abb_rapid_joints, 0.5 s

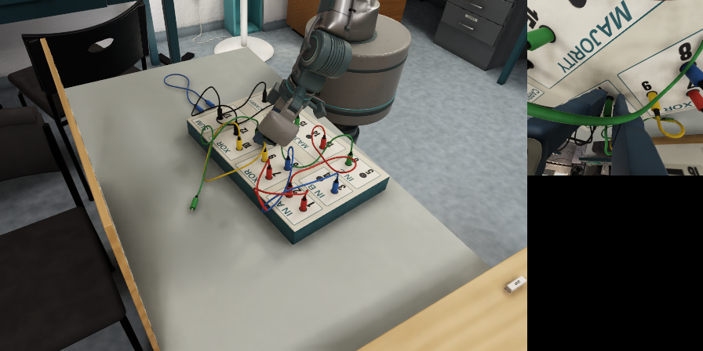R joints -52 41 98 -42 45 120, 487 389 825, 41 -24 -88, 59 81 5, 16. Torso joints 94. Base. Camera 759 1055 1402, -28 -66 -70, -93 36 3
MoveAbsJ [-51.6,40.6,98.5,-41.8,44.7,119.5], vmax, fine, tool0;
g_MoveTo 15.6;
Set_torso [94.4];
Set_base [0.0,0.0,0.0];

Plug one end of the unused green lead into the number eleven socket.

MoveAbsJ [-42.5,38.4,96.4,-11.6,41.2,88.1], vmax, fine, tool0;
Set_base [0.0,-0.1,0.0];
